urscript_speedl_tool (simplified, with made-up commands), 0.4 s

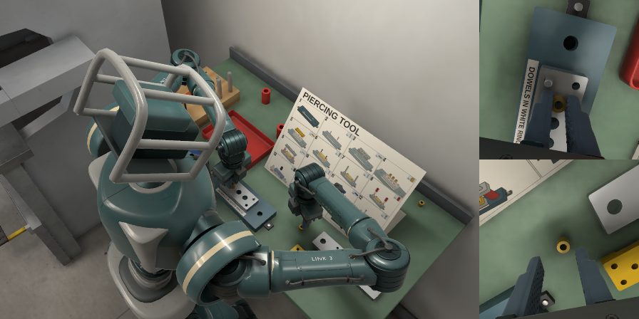R 155 1103 612, 0 100 0, 38 0 -92, 35. L -49 1099 738, -6 100 7, 74 -1 68, 15. Base. Camera 1160, -2 80 60, 100 2 0

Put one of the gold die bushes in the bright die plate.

right: speedl(in_tool([0.000, 0.000, 0.000, 0.00, 0.00, 0.00]), a=5)
right: rq_move(174)
left: speedl(in_tool([-0.011, 0.001, 0.006, -0.01, 0.41, 0.00]), a=5)
left: rq_move(255)
set_base([0.000, 0.000, 0.000])
